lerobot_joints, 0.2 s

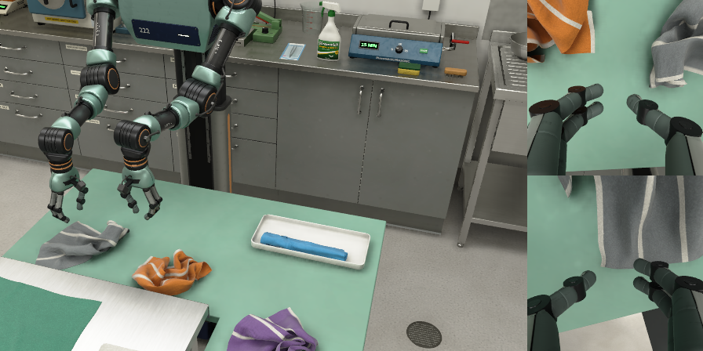R joints 37 -15 51 -12 -88 22, 594 -101 906, 1 0 -100, 97 -23 1, 42, tips 0 -30 144, 12 29 148, -12 29 148. L joints 35 -12 66 -10 -101 90, 593 138 968, 0 0 -100, -8 -100 0, 26, tips 0 22 145, 12 -21 146, -12 -21 147. Torso joints 860. Base. Camera 1642 838 1884, -79 -27 -55, -33 95 1
{"right_j1.pos": 36.8, "right_j2.pos": -14.6, "right_j3.pos": 50.9, "right_j4.pos": -11.8, "right_j5.pos": -88.0, "right_j6.pos": 22.2, "right_grip.pos": 33, "right_thumb_x.pos": 0.0, "right_thumb_y.pos": -30.3, "right_thumb_z.pos": 144.1, "right_index_x.pos": 11.5, "right_index_y.pos": 29.0, "right_index_z.pos": 148.1, "right_middle_x.pos": -11.5, "right_middle_y.pos": 28.7, "right_middle_z.pos": 147.6, "left_j1.pos": 35.3, "left_j2.pos": -11.9, "left_j3.pos": 65.5, "left_j4.pos": -9.7, "left_j5.pos": -101.2, "left_j6.pos": 90.3, "left_grip.pos": 21, "left_thumb_x.pos": 0.0, "left_thumb_y.pos": 22.0, "left_thumb_z.pos": 145.3, "left_index_x.pos": 11.5, "left_index_y.pos": -21.2, "left_index_z.pos": 146.5, "left_middle_x.pos": -11.5, "left_middle_y.pos": -21.0, "left_middle_z.pos": 146.8, "t1.pos": 860.3, "forward.pos": 0.0, "left.pos": 0.0, "turn_left.pos": 0.0}

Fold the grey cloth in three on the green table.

{"right_j1.pos": 37.2, "right_j2.pos": -14.7, "right_j3.pos": 49.7, "right_j4.pos": -11.9, "right_j5.pos": -86.9, "right_j6.pos": 23.3, "right_grip.pos": 34, "right_thumb_x.pos": 0.0, "right_thumb_y.pos": -30.7, "right_thumb_z.pos": 144.7, "right_index_x.pos": 11.5, "right_index_y.pos": 29.6, "right_index_z.pos": 147.7, "right_middle_x.pos": -11.5, "right_middle_y.pos": 29.2, "right_middle_z.pos": 147.6, "left_j1.pos": 35.3, "left_j2.pos": -11.9, "left_j3.pos": 65.5, "left_j4.pos": -9.7, "left_j5.pos": -101.2, "left_j6.pos": 90.3, "left_grip.pos": 21, "left_thumb_x.pos": 0.0, "left_thumb_y.pos": 22.1, "left_thumb_z.pos": 145.4, "left_index_x.pos": 11.5, "left_index_y.pos": -21.3, "left_index_z.pos": 146.4, "left_middle_x.pos": -11.5, "left_middle_y.pos": -21.2, "left_middle_z.pos": 146.1, "t1.pos": 860.3, "forward.pos": -0.1, "left.pos": -0.1, "turn_left.pos": 0.0}
